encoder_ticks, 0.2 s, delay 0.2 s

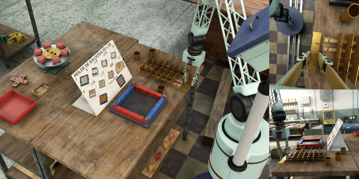R joints 40 38 132 2 10 -129, 466 -360 24, 1 0 -100, 100 -3 1, 37. Torso joints 166. Base. Camera -54 1171 1403, 39 -62 -68, -85 -53 0
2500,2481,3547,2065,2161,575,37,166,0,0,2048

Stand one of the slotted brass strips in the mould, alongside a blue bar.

2499,2467,3545,2055,2178,586,30,165,0,0,2048
